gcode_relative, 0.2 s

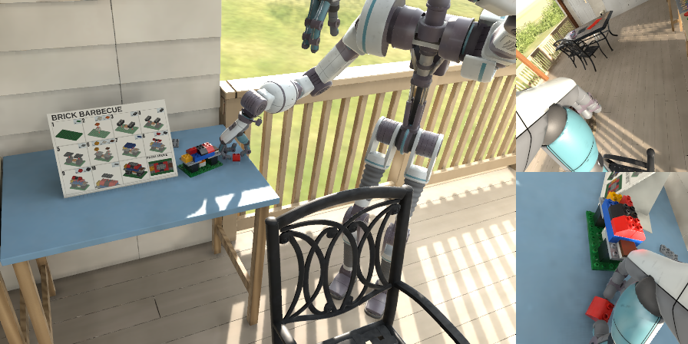R 351 -583 787, -13 16 -98, 65 -73 -21, 22, tips 24 29 134, 25 87 135, 9 55 93. L 683 -127 1478, 0 0 -100, -100 0 0, 119, tips 21 14 152, 30 -130 154, 6 -130 154. Base. Camera 1707 310 1803, -72 -41 -56, -53 84 7

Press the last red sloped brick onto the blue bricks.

T1 G91 G1 X0.0 Y0.0 Z0.0 A0.0 B0.0 C0.0 S15.1
T1 M100 (thumb) -0.1 5.1 0.0
T1 M100 (index) 0.0 -4.2 0.0
